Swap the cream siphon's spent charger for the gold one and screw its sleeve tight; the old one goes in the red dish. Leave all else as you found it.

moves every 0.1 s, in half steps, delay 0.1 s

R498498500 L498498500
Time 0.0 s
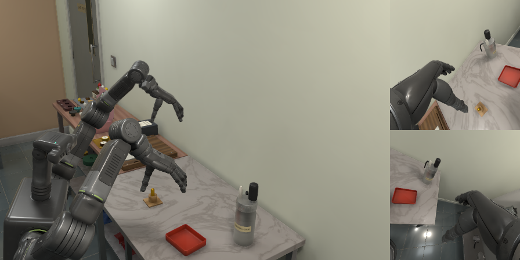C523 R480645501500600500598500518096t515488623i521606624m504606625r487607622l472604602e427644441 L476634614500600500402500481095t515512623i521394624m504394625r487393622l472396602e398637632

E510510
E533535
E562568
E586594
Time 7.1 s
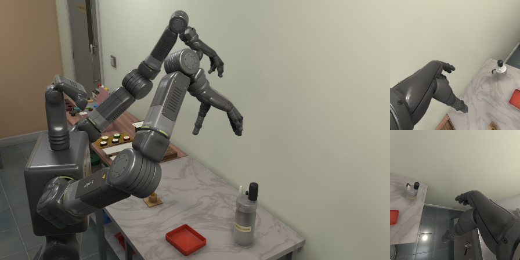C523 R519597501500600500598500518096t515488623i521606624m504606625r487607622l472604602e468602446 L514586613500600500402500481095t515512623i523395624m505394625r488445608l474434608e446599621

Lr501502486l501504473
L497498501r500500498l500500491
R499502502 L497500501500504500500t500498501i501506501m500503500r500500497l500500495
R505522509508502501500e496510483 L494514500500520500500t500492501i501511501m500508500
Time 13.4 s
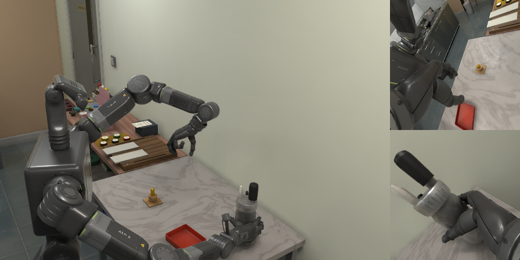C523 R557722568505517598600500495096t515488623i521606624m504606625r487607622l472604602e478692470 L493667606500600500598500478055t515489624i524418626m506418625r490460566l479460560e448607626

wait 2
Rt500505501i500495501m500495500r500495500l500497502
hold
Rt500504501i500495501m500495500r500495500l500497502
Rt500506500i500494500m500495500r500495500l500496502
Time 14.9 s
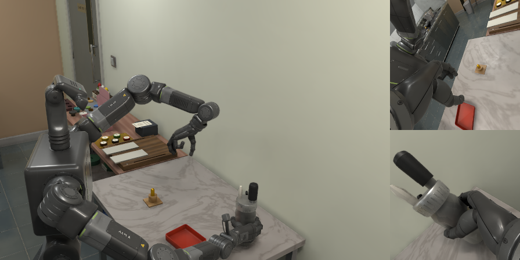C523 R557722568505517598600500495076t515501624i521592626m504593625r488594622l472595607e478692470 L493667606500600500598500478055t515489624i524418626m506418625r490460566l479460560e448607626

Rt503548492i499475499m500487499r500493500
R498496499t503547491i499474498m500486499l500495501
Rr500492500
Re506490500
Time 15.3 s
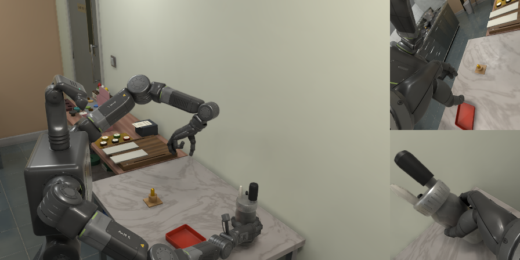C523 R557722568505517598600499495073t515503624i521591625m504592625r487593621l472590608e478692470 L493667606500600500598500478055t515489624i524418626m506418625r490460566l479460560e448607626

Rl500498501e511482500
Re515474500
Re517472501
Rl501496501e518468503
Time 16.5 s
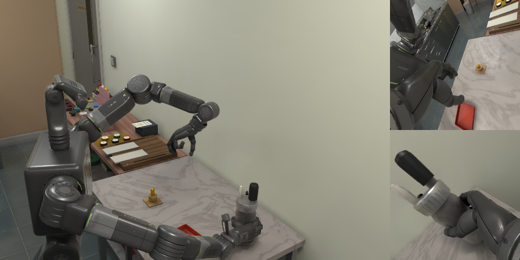C523 R557722568505517598600499495073t515503624i520591625m504592625r487593621l472590609e486676473 L493667606500600500598500478055t515489624i524418626m506418625r490460566l479460560e448607626

R464474524
R446474536
R431478545
R426484547
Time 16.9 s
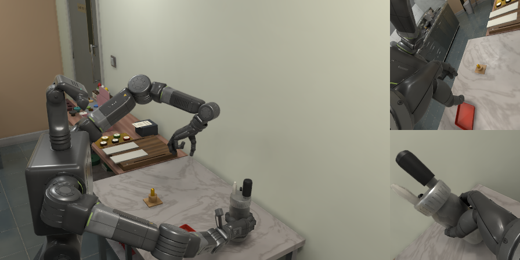C523 R549720573505518598600500495073t515503624i520591625m503592625r486593621l472590609e487673471 L493667606500600500598500478055t515489624i524418626m506418625r490460566l479460560e448606626

R427486550
R427494550
R427494550
R428494548
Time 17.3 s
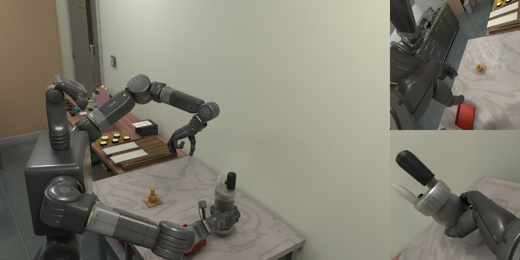C523 R535719584505517598600500494073t515503624i520591625m503592625r486593621l472590609e487673474 L493667606500600500598500478055t515489624i524418626m506418625r490460566l479460560e448606626

R425492549t502547491r502492501l501497501e502498538
R428494548
R428494548
R428494548r501493500
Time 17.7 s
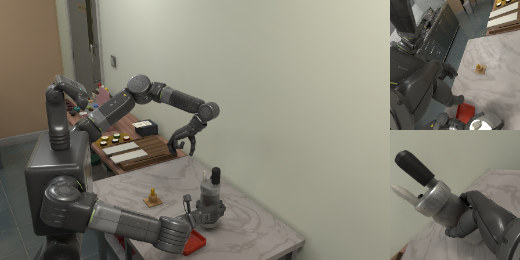C523 R521719594505517598600500494073t513504624i520591625m503592625r487594622l471591608e487673481 L493667606500600500598500478055t515489624i524418626m506418625r490460566l479460560e448606626

R428494548
R428494548
R429494546t505546491
R433494541
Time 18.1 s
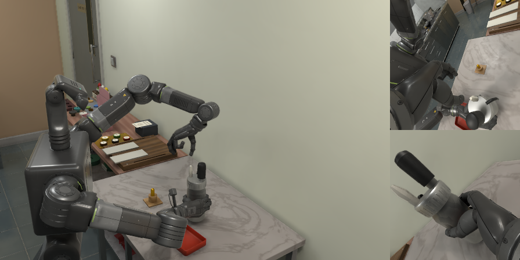C523 R506719604505517598600500495073t513504624i520591625m503592625r487594622l471591608e485676490 L493667606500600500598500478055t515489624i524418626m506418625r490460566l479460560e448606626

R448492532
R460492522
R476494512
R488496504
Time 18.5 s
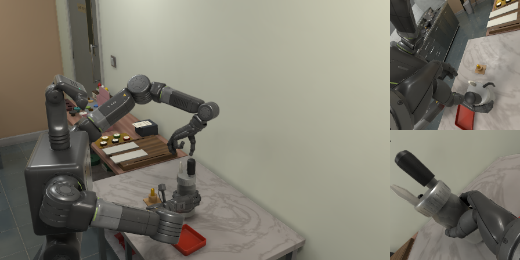C523 R497718611505517598600500495073t513503624i520591625m503592625r487594622l471591609e483679497 L493667606500600500598500478055t515489624i524418626m506418625r490460566l479460560e448607626

R496494500
Rt506547491i501474499
hold
hold
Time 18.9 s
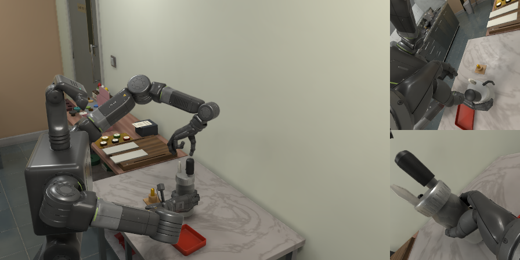C523 R496719611505517598600500495073t514504624i520591625m503592625r487594622l471591609e482679498 L493667606500600500598500478055t515489624i524418626m506418625r490460566l479460560e448607626

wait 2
R498494495 L498496495
hold
L496496494
hold
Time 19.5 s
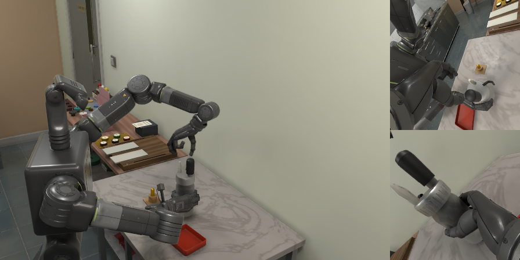C523 R496719611505517598600500495073t514504624i520591625m503592625r487594622l472591609e482679498 L493667606500600500598500478055t515489624i524418626m506418625r490460566l479460560e448607626

hold
hold
R499502497 L517508501
R499508497 L536518502e526518474
R499512497 L536520502500502500500e528516470
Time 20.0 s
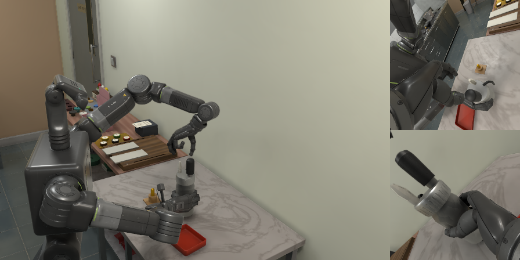C523 R496719611505517598600500495073t514504624i520592625m503592625r487594622l472591609e482679498 L494667606500600500598500479055t515489624i524418626m506418625r490460566l479460560e449607625

R500506496 L526512500e519510475
L512506498
R495496496 L503500497
hold
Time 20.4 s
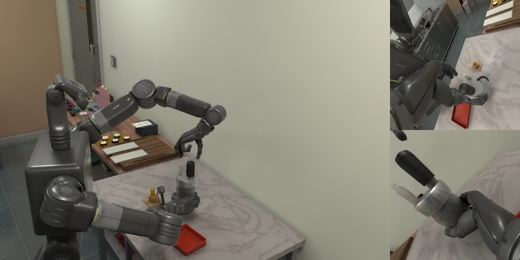C523 R496722611505517598600500495073t514504624i520592625m503592625r487593622l472591609e482681498 L500671607499600500597501478055t515489624i524418626m506418625r490460566l479460560e453610621

hold
hold
L499512497t500496500i500503500m500503500
L499526497t500494500i500505500m500505500e507526514
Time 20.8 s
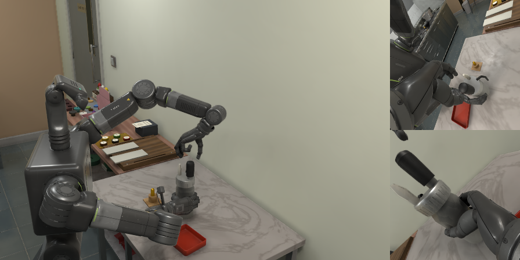C523 R496722611505517598600500495073t514504624i520592625m503592625r487593622l472591609e482681498 L500671607500600500597500478055t515489624i524418626m506418625r490460566l479460560e453610621

R499494497 L497538497t500494500i500505500m500505500e511540520
L499538497t500495500i500505500m500505500e509540519
L499538497t500496500i500505500m500505500e511532509
L500530496t500496500i500506500m500505500
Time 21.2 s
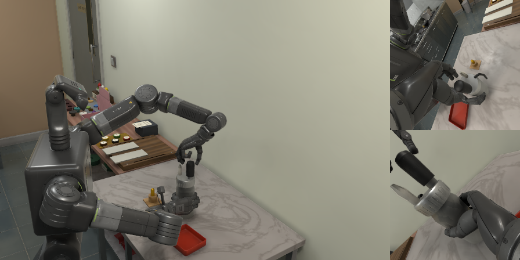C523 R496722611505517598600500495073t514504624i520592625m503592625r487593622l472591609e482681498 L501679607500600500597500478042t515482624i524424626m506424625r490460566l479460560e455616624

L498520495t500496500i500506500m500505500
L497510497t500496500i500506500m500505500
L496504498t500496500i500506500m500505500
Lt500496500i500506500m500505500
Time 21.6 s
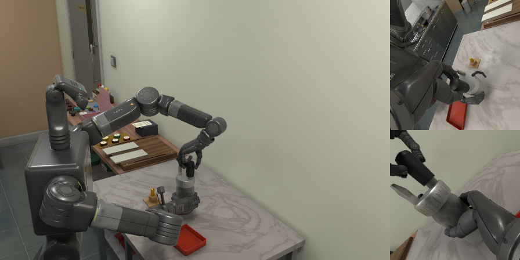C523 R496722611505517598600500495073t514504624i520592625m503592625r487593622l472591609e482681498 L501683606500600500597500478032t515478624i524431626m506430625r490460566l479460560e456619624

Lt500501500i500501500m500505500
Lm500505500
Lt500498499i500503499m500500499
L500498496500498500500t501483497i499510498m500505498r500500499l500500499
L499498497500484500500t502472492i498514496m500510495r500500497l500500497
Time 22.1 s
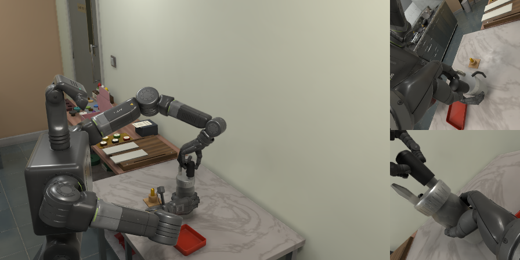C523 R496722611505517598600500495073t515504624i520592625m503592625r487593622l472591609e482681498 L501683607500600500597500478030t515479624i524433626m506435626r490460566l479460560e456619625

L497498497500470500500t503472492i498515496m500511496
L497498497501460498500t504473491i498516495m500512495r500500497
L497498497501460498500t505473492r500500497l501500498
L497498497500460500500t508470490i497517494m499514494l501499498e498518516
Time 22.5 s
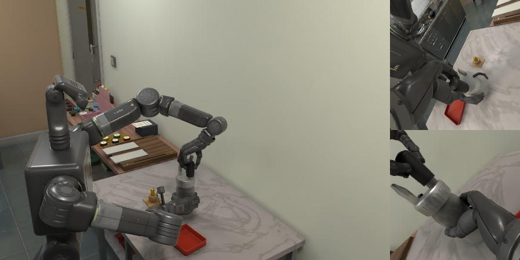C523 R496722611505517598600500495073t515504624i520592625m503592625r487593622l472591609e482681498 L501683607500600500600500495025t512476624i525434626m507435625r490460563l479460557e456620626

Rr500493501l501498501 L497498497500460500500t510466488i496518494m499516493r500500497l500499498
L497498497500464500500t513464486i496519493m498518492r500500497l500500498
L497498497500468500500t516464486l500500498
Rr501494500l501499500 L497498497500480500500t518464486i496517494r500499497l500500498
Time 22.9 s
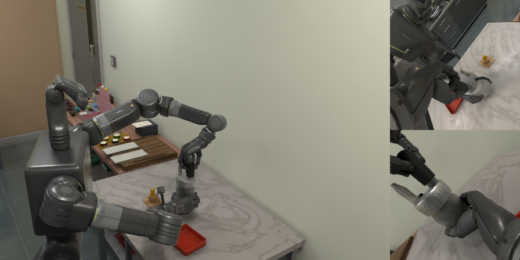C523 R496722611504517598600500495073t515504624i520592625m503592625r486594622l472591609e482681498 L501683607500600500598500521024t506475623i525437625m507435625r490460560l479460554e455623629

Lt519464485l500499498
hold
Rt505546491l501497501 Lt518464485i496519492r499499499l500499499
hold
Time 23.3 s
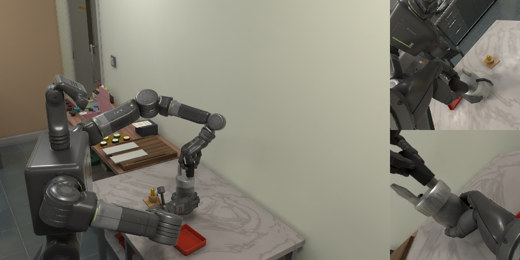C523 R496722611504517598600500496073t514504624i520592625m503593625r487594622l472592608e482681498 L501683607500600500596500529024t510475624i525435626m505435625r491459557l479459552e454623631

L499498497500494500500t512464485i496522491m500515493r499499499l500499499
L496498498500488500500t506464486m501513494r500498499
L496498500500486500500t500465486i497524491
hold
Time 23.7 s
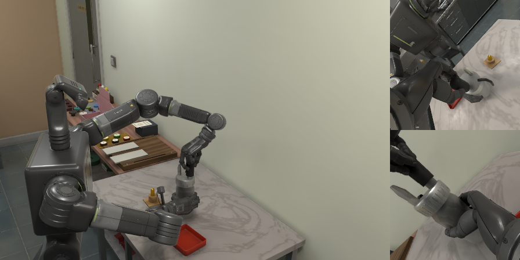C523 R496722611505518598600500495073t514504624i520592625m503592625r487594622l472592608e482681498 L501683606500600500595500533024t524475624i523433626m505439624r490458556l478458551e454623631

Lt497464486m500511495
hold
hold
L496498498500480500500t497469490i497520494m501509496
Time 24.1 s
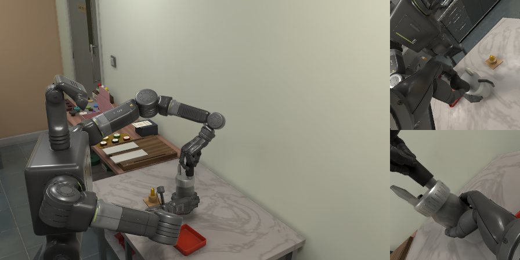C523 R496722611505518598600500495073t514504624i520592625m503593625r487594622l472592608e482681498 L501683607500600500593500536024t522475624i524433626m505439624r490457556l478458551e454623632

L497500501500458500500t496473492i497518495m501507497
L497500501500426500500t497476493i497516495m501507497e468516550
Rt507547491i500474498r500493500l500497501 L496500500502402501500t500477493i498515495m500507497e450528572
L496498500500388500500t504478494e432532586
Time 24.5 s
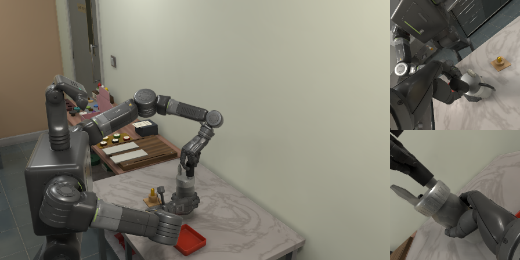C523 R496722611505518598600500495073t514504624i520592625m503593625r487594622l472591608e482681498 L501683607500600500580500559025t514476624i524434626m506436625r490457556l478458551e450625637

L496498500500386500500t506479495i498513496m500508497
L496496498500384500500t507480495
L497498497500384500500t507480495i497512496m500507497e410488560
L497498497500384500500t507481495e411490552
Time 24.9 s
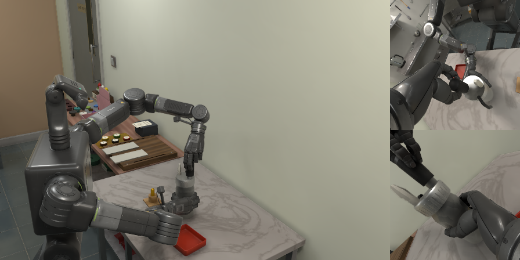C523 R496722611505518598600499495073t514504624i520591625m503592625r486594622l472591608e482681498 L501683607500600501515499599026t512476624i524434626m506436625r490457556l478458551e436628653

L497498497500386500500
L495498496499394497500
L495498496499408497500m500506498e451462508
L495498496498416499500
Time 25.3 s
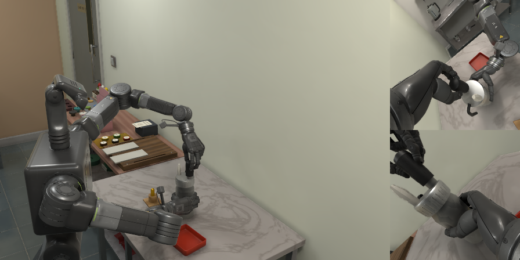C523 R496722611505518598600499495073t514503624i520591625m503592625r486594622l472591608e482681498 L501683607500600501442499581026t515476624i523434626m506436625r490457556l478458551e420624660

L497498497500422500500
L495500496500428500500t504482496
L495500496500430500500e502468484
L495500496502424501500e514498493
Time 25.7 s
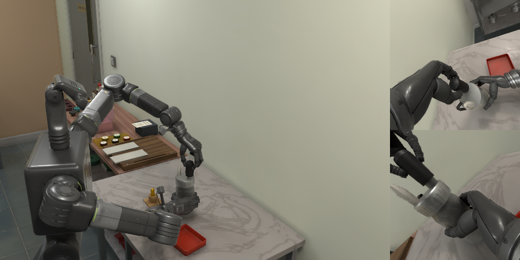C523 R496722611505517598600499495073t514503624i520591625m503592625r486594622l472591608e482681498 L501683607500600500408500539026t515476624i523433626m506436625r490457556l478458551e415614658

L497500497502418501500e529518497
L497500497503410499500e545522491
L497500497501400498500
L498500495500390500500
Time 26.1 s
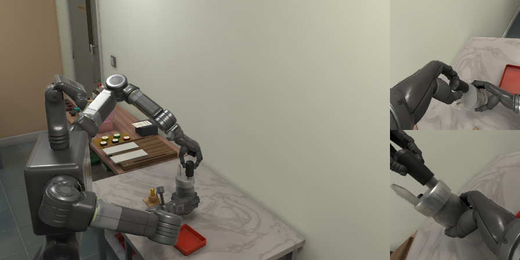C523 R496721611505517598600499495073t514504624i520591625m503592625r486594622l472591609e482681498 L501683607500600500401500485026t515476624i523433626m506436625r490457556l478458551e420615656

L498498495502384501500
L498498495502384501500e583472420
L497498497502386501500
L497498497502384501500e569492423
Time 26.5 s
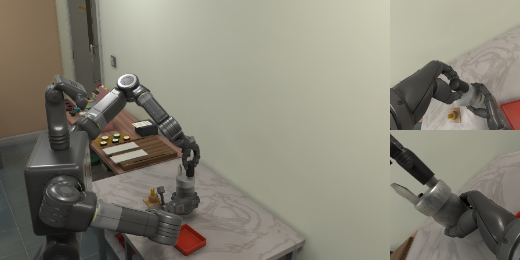C523 R496722611505517598600500495073t515504624i520592625m503592625r486593622l472591609e482681498 L501683607500600499440499420026t515476624i523434626m506436625r490457556l478458551e436610644

L497498497502386501500e561498426
L495498496502386501500e554504432
L497498497500386500500
L497498497500394500500
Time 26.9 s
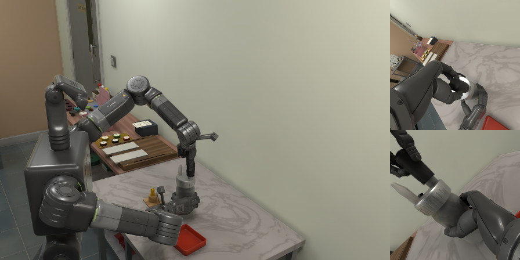C523 R496722611505517598600500495073t515504624i520592625m503592625r486593622l472591609e482681498 L501682607500600500515500401026t515477624i523434625m506436625r490457556l478458551e448609629

L499498497500418500500e528522475
Rt504547491r501492501l501499500 L499498497500438500500
L497498497500446500500e511490468
L494498498500452500500t503483496i499511497m500504499e507464447
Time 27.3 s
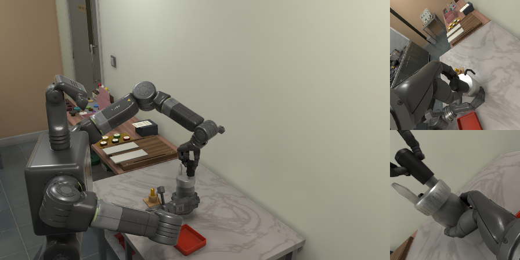C523 R496722611505518598600500495073t516504624i520592625m503592625r486593622l472591609e482681498 L501682607500600500569500428026t515477624i523434625m506436625r490457556l478458551e454613624

Rr501494500l500498501 L499498497500468500500t503481495i499512497m500505499e503466451
Lt503483496i499511497m500504499
Lt503487497i498510497m500503499
Rr501493500l501499500 Lt503485497i498511497m500504499
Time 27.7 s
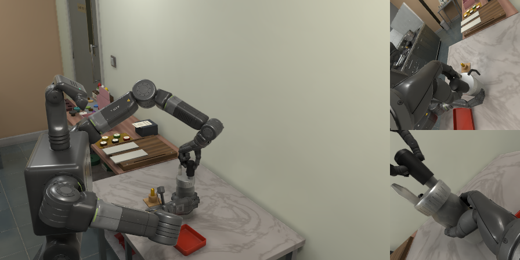C523 R496722611505517598600500495073t515504624i520592625m503592625r487593622l472591609e482681498 L501682607500600500584500446026t515476624i524434626m506436625r490457556l478458551e454608616

L496498498t504483496i498512497m500505498
Lt502491498i499506498m500503499
L497498497501502498500t500499500i501500500m500500501
L497498497501506498500t500501500i500499500m500499500
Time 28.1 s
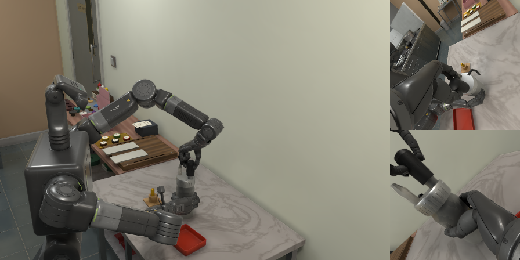C523 R496722611505518598600500495073t515504624i520592625m503592625r487593622l472591609e482681498 L501682607500600500584500446027t515477624i524434626m506436625r490457556l478458551e454608616

L497498497500508500500t500501500i500498500m500498500
L499498497500518500500t500501500i499497500m500497500
L499498497502530501500t500502500i500497500m500496500
Rt503547491l500501500 L496498498500556500500t501507500i500492500m500489500r500502504l500502503
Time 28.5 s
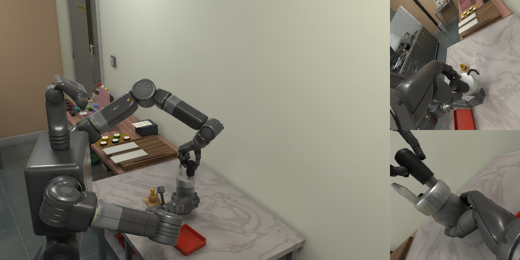C523 R496722611505518598600500495073t515504624i520592625m503592625r487593622l472591609e482681498 L501683607500600500580500440031t514479625i524432626m506434625r490457556l478458551e454607616

L496496498500586500500m500491500r500501503l500501503e474470511
L496496498500608500500t501504500r500502507l501502505e466476536
L495496496501616498500t500499500r500500504e464500565
L497498497501616498500t500497500r500500504l500500502e459518589
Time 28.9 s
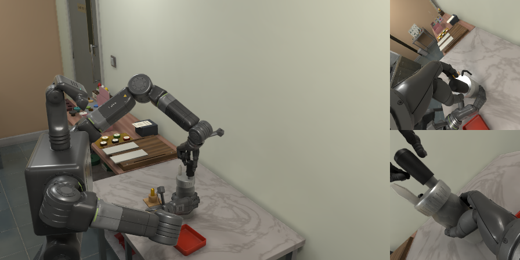C523 R496722611505517598600500495073t514504624i520592625m503592625r487593622l472592608e482681498 L501683607499600500538500408046t515485625i524424626m506424625r490458560l478459554e449603620

L499498497501616498500r500500502l500500502e453526593
L501496498500616500500r500500502
L499496497500618500500r500500502l500500502e432536595
L497496497501616498500r500500502
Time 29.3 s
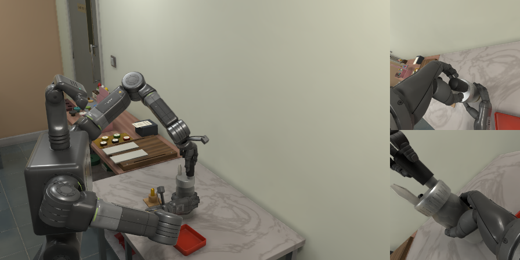C523 R496722611505518598600500495073t514504624i520592625m503592625r487594622l472592608e482681498 L501683607499600500450499414043t515483625i524424626m506424625r490459564l478460557e436608642

L497498497501616498500r500501501l500500501
L499498497500612500500r500501501
L498498499500604500500
L498498499500598500500l501501501e442542545
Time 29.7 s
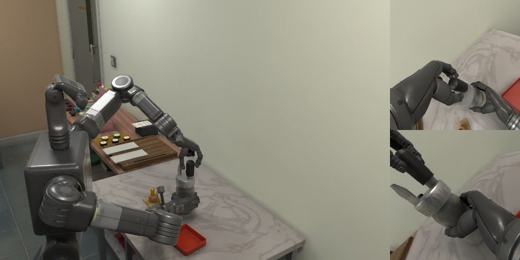C523 R496722611505518598600500495073t514504624i520592625m503592625r487594622l472592608e482681498 L501683607500600500406500467043t515483625i524424626m506424625r490459566l478460559e424616655

L499498497498590499500
L501498498498586499500
L501496498500586500500e493556521
L499496497500586500500e508570516
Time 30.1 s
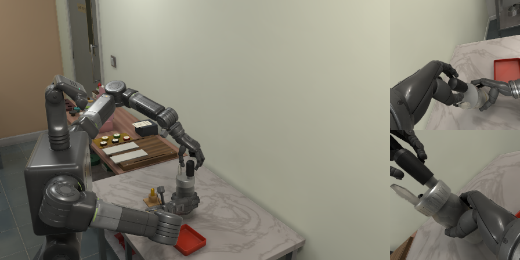C523 R496722611505518598600500495073t514504624i520592625m503592625r487594622l472592608e482681498 L501683607500600500405500531043t515483625i524424626m506424625r490460566l479461560e416624662

L498500499500586500500e522578509
L498500499500594500500e541570495
L496498498500606500500
L498496495500616500500
